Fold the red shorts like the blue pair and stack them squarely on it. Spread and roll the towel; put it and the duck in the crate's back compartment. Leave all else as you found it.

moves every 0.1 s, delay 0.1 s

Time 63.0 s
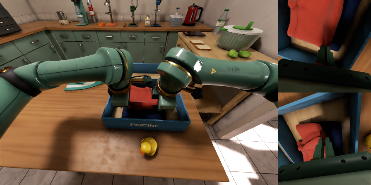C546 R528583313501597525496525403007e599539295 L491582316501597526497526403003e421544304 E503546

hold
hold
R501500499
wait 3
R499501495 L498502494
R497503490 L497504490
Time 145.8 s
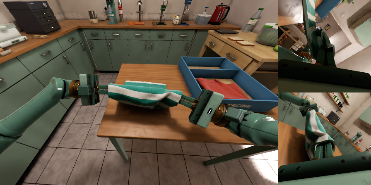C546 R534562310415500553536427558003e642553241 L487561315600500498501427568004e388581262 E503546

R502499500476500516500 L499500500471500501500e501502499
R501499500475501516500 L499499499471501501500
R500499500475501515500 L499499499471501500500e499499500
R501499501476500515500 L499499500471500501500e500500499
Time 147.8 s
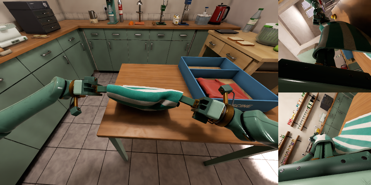C546 R535562310415500553534577555003e641559239 L486561315600500498501577564003e383573264 E503546

R500500499
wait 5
R500504495497498499500 L499505495498500502500
R500510490494496498500 L499510490496499505500
R500512488493496498500 L499512488495499506500
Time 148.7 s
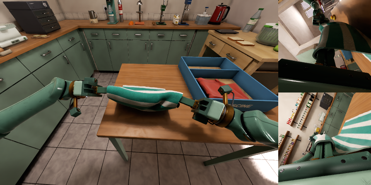C546 R535564308414503551534578552003e641557239 L486563313600503498499578562003e382571262 E503546

R500512488493496498500 L500512488495499506500
R499512489493495497500 L500512489495499506500
R499512489493495497500 L499512489495499506500
R500512489493495497500 L500512489495499506500
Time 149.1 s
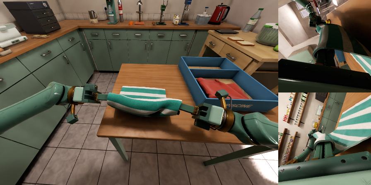C546 R534569303411511544533582546003e642553238 L486569309599511500491582556003e379567260 E503546

R500513490492496497500 L500512490495499506500
R500513491492496497500 L500512491495499506500
R500512491493496497500 L500512491495499506500
R500512492493496497500 L501512491495499506500
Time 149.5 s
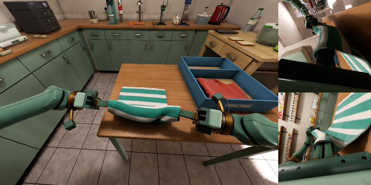C546 R534575300409519537534585539003e643549239 L486574305598519501483585549003e376559260 E503546

R500512493493496496500 L500512493495499506500
R500512493493497496500 L500512493495499506500
R500512493494498497500 L499512493495499506500
R500512494494498497500 L499511494495499506500
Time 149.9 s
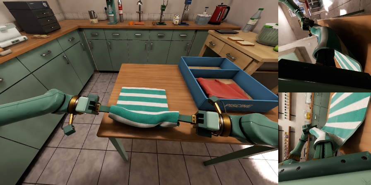C546 R534580297409527531537587533003e643547241 L486579302596527501476587543003e375552262 E503546

R500512495494499496500 L500511494495498506500
R500512495493499496500 L500512494495498506500
R500512494493499496500 L500512494495499506500
R500512495494499496500 L500512495495499506500
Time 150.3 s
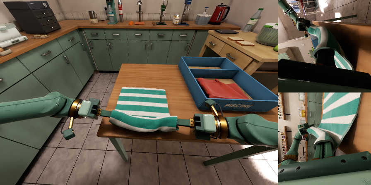C546 R534585295410534527541588525003e642542245 L486584300594534501468588535003e376545265 E503546

R500512496494499496500 L499512496495498506500
R500512496494500496500 L500512496495498505500
R500512496494500496500 L500512496495498505500
R499512496494499496500 L500512496495498506500
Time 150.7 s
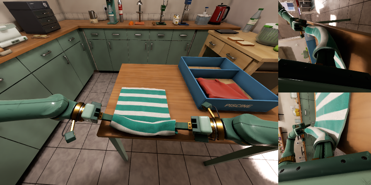C546 R534590293412541523545587518003e640537250 L486589299592540501461588528003e377540268 E503546

R500511497494499496500 L499510497496498506500
R500507499 L499507499
R500502500
L500500499500500501500
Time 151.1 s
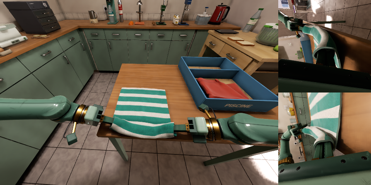C546 R534594292413545520548587514003e639535253 L486593298589545501456587524003e379536270 E503546

hold
hold
L500500500500500500510
L500500500501500500508
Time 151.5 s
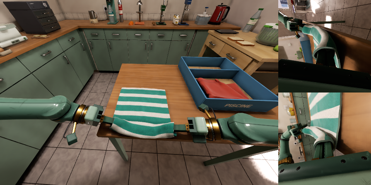C546 R534593292413545520548587514003e639535253 L486593298589545501456586524003e379536271 E503546

hold
L499499499501500500500
L498498500502501499500
L495497500503502499500
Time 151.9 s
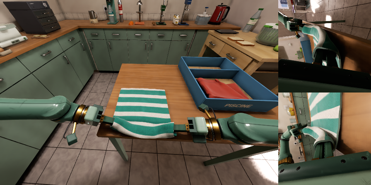C546 R534593292413545520548587514003e639535253 L486592298589545501456586526011e379536270 E503546

L491496500504501499500
L488494499504501499500
L486493499504501499500
L485492500504501499500
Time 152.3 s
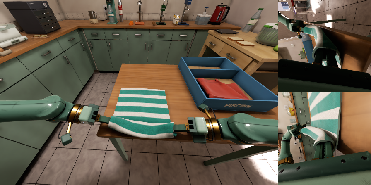C546 R534593292413545520548587514003e639535253 L481590298590543502458585532011e375537264 E503546

R500500499500501499500 L485492501504501499500
L485493501504502499500
L487494501507502498500e493508482
R500499500 L488495503511502497500e493512481
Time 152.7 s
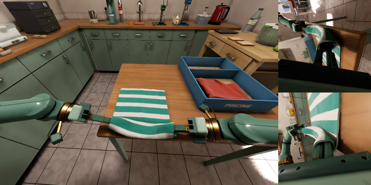C546 R534594292413546521549586514003e639534253 L475587298591541504460583539011e372539256 E503546

L488496504513502496500
L489495506513502496500
L490495508513501496500
L491496508513501497500
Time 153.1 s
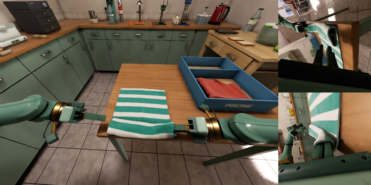C546 R534593292413546521549586514003e639534253 L470585301593536509465576555011e370542250 E503546

L494497505508500498500
hold
L500499500
hold
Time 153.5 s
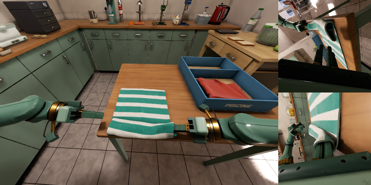C546 R534593292413546521549586514003e639534253 L469585302593534511467572561011e370542248 E503546

hold
L501499499503501499516
L500498500506502498500
L498499500507502498500e500511494
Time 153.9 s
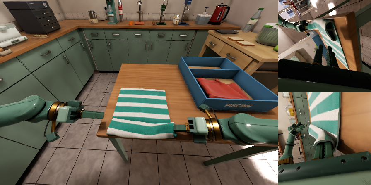C546 R534593292413546521549586514003e639534253 L469584302594533511468570564027e370544248 E503546

L497499500508502499516
L497499500509502499500e500509493
L498497500510502498500e500511493
L497499500511503498517e500513493
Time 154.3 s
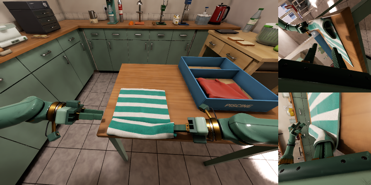C546 R534593292413546521549586514003e639534253 L467584302594531512471562573043e369548245 E503546

L496498500513503498500e500512492
L495498501516504498500e500513491
L496499500527507501500e500509493
L498500500539510503500e500506496
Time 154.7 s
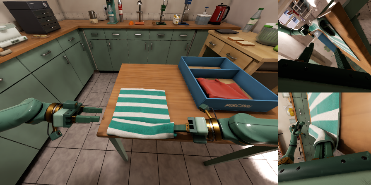C546 R534593292413546521549586514003e639534253 L466584302596527512478540589060e369552242 E503546

L500499500545512504500
L500499500546512505500
L500500499546512505500
L500500499546512505500e503517493
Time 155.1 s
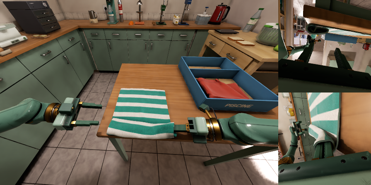C546 R534593292413546521549586514003e639533253 L466584302596527512495475597060e369554241 E503546

L499500500545512505500e506531488
L498500500545511505500e509536487
L498500500545511505500
L499500500546512506500
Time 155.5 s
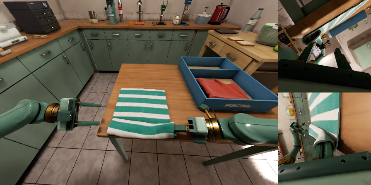C546 R534593292413546521549586514003e639534253 L466584302596527512515421559060e373567235 E503546

L500500500545512506500
L500499500542512505500
L500500500527507503500
hold
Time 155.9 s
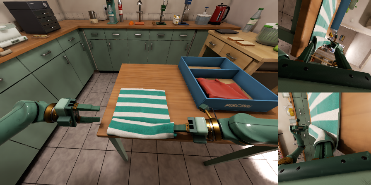C546 R534593292413546521549586514003e639533253 L466584302596527512526404505060e377578233 E503546

hold
hold
L500499500520506503500
L500499500541511505500
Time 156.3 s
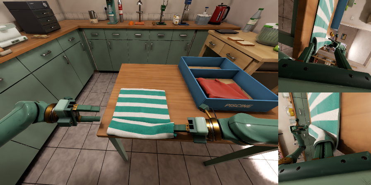C546 R534593292413546521549586514003e639534253 L466584302596527512528404493060e378580233 E503546

L499500500550513506500
L499500499550514506500
L500500499550514507500e523528499
L500500500550513507500
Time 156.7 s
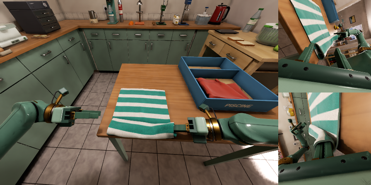C546 R534593292413546521549586514003e639533253 L466584302596527512526438426060e387592231 E503546

L500500500550513507500
L500500500549514507500e524522502
L500500500549514506500
L500500500550514506500
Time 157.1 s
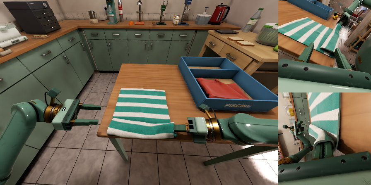C546 R534593292413546521549586514003e639534253 L466584303596527512510506401060e397602232 E503546

L500500499550514507500e525518504
L500500499550513507500
L501500500550513506500
L500500500550514506500e525514507
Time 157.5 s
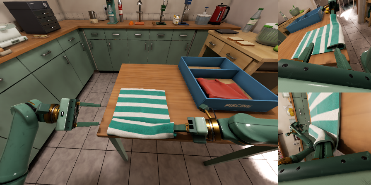C546 R534593292413546521549586514003e639534253 L466584302596527512489572431060e408609234 E503546

L500500500549514507500
L500500500549514507500e526511508
L500499499550514507500
L500500499550514506500
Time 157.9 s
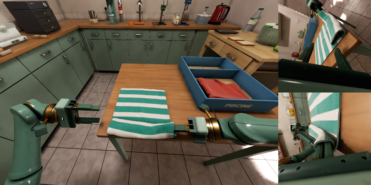C546 R534593292413546521549586514003e639534253 L466584302596527512473596500060e419613237 E503546

L500500500549513506500e525508509
L501500500547513506503
L504500498536511506500
L507499496524509505504
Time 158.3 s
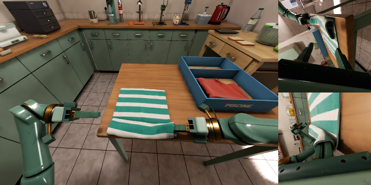C546 R534593292413546521549586514003e639533253 L467584302596527511472573563063e428616240 E503546

L509499495517508504500
L509499495515508503504
L509500495515508503500
L508500495516508503504
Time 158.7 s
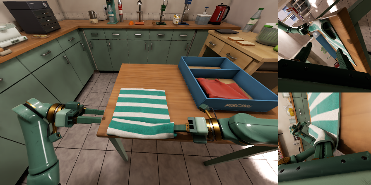C546 R534593292413546521549586514003e639533253 L470584300595530507477554581071e430616242 E503546

L508500495516508502500
L508499496516509502503
L508500496516509502500
L507500496516508502504
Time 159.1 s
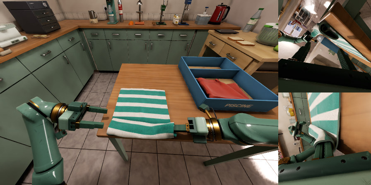C546 R534593292413546521549586514003e639533253 L474584298595532502487532594078e433616244 E503546

L507500496516508502500
L507500497516508502504
L507500497515509502500
L507500497514508502500
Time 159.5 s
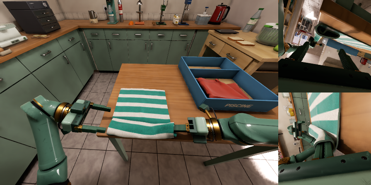C546 R534593292413546521549586514003e639533253 L477584297594534498499509600086e435616245 E503546

L507501497509505501500
L507502497504502500500
L506504497501501500500
L506506497
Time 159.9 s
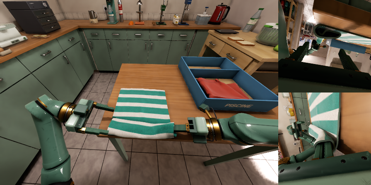C546 R534593292413546521549586514003e639533253 L480585296594535497504500600086e438616245 E503546

L506508497
L506508498
L506509498499501500500
L506511498
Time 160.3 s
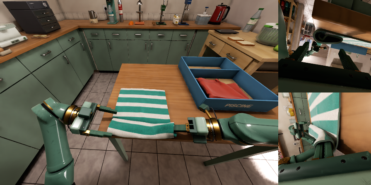C546 R534593292413546521549586514003e639533253 L482589295594535496504501600086e441617242 E503546

L506511498
L505510498
L503506498
L501502499
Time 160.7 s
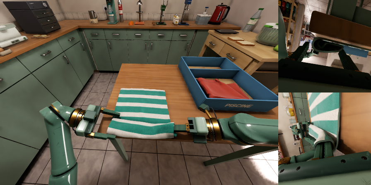C546 R534593292413546521549586514003e639533253 L484593295594535495505501600086e445618239 E503546

hold
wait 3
L499499500
hold
hold
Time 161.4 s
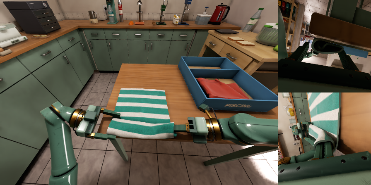C546 R534593292413546521549586514003e639533253 L484593295594535495505501600086e444618239 E503546

L500500500
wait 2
L500502499
L501504499
hold
L500502500
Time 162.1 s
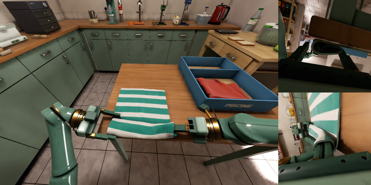C546 R534593292413546521549586514003e639533253 L485594295594535495505501600086e445618239 E503546

hold
L500500499500500500494
hold
hold
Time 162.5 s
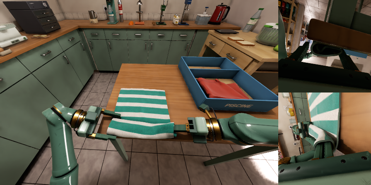C546 R534593292413546521549586514003e639533253 L485595295594535495505501600080e445618238 E503546

L500500500
L500500500500500500494
hold
hold
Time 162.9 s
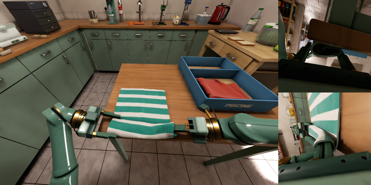C546 R534593292413546521549586514003e639533253 L485595295594535495505501600074e445618238 E503546

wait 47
L500499499500500500494
hold
hold
hold
L500500499501500500494
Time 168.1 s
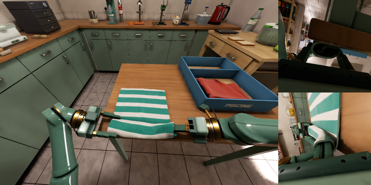C546 R534593292413546521549586514003e639533253 L485595295594535495505501600068e445618238 E503546

hold
L500500498500500500494
L499499497
L499499497500500500494
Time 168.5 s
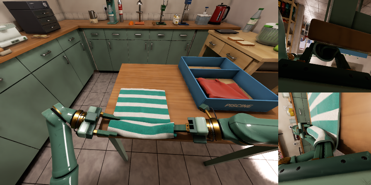C546 R534593292413546521549586514003e639533253 L485595294594535495505501600056e445618238 E503546

L500500497
L500500497500500500495
L500500496
L500499496500500500494
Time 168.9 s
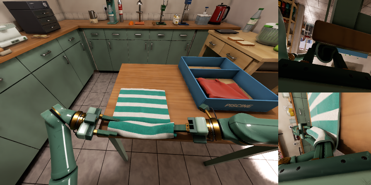C546 R534593292413546521549586514003e639533253 L485595293594535495505501600045e445618236 E503546

L500499496
L499499497500500500494
L499500497
L500500497500500500494
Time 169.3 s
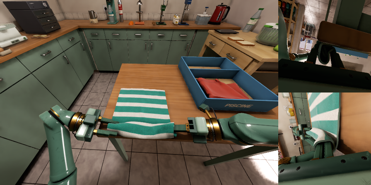C546 R534593292413546521549586514003e639533253 L484595292594535496505501600034e445618235 E503546

L500500497
L500500497500500500494
hold
hold
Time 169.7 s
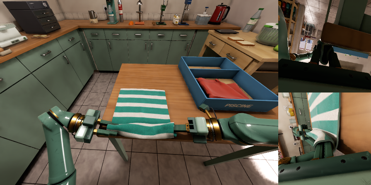C546 R534593292413546521549586514003e639533253 L484595291594535496505501600022e445618234 E503546

L500500499500501500492
hold
L500499499
L500499499
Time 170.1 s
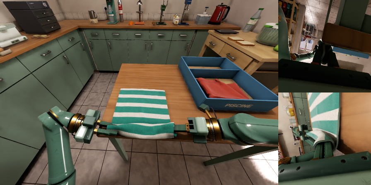C546 R534593292413546521549586514003e639533253 L484595290594535495505501600015e445618234 E503546

L500499499500500500494
hold
hold
hold
L500500499500500500494
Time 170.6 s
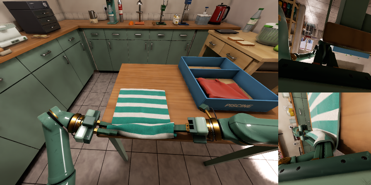C546 R534593292413546521549586514003e639533253 L484594290594535495505501600012e445618234 E503546

L500499499500500500494
L500499499500500500495
L500499499500500500495
L500500499500500500495
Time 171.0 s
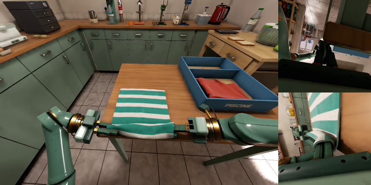C546 R534593292413546521549586514003e639533253 L484594290594535495505500600010e444618234 E503546

hold
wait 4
R500500501500499500510
R500500503501499500508
R500500503502499500500
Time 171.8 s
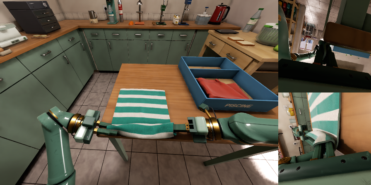C546 R534593293413545520548586515011e638534254 L484594290594535495505500600010e445618234 E503546

R501499502503499499500
R503498500503498499500
R505497499504498500500
R508496499505498501500
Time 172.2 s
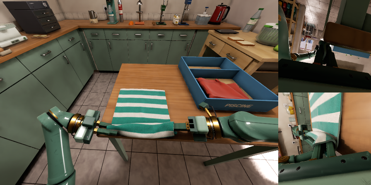C546 R535593293413545520549585520011e639534252 L484594290594535495505500600010e445618234 E503546

R512494499505498500500
R514493498504498500500
R515492498504498500500
R515492498504498500500
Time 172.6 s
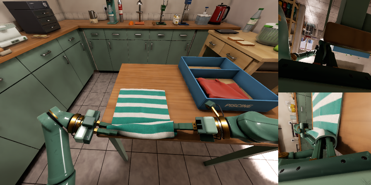C546 R540590293412543521548584527011e642536243 L484594290594535495505500600010e445618234 E503546

R514492498505498500500
R512492499507497501500
R511492499510496502500
R510492499511495502500
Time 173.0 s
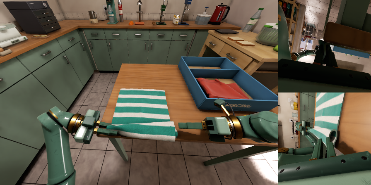C546 R546587292411540521545581537011e644540234 L484594290594535495505500600010e445618234 E503546

R510492499511495501500
R510491500511496501500
R509492499510497502500
R505494499506498502500
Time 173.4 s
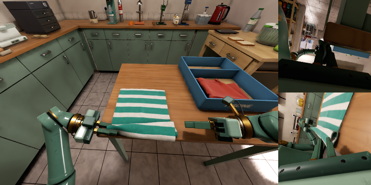C546 R550583292409535522541575552011e645543227 L484594290594535495505500600010e445618234 E503546

hold
hold
R500500500
hold
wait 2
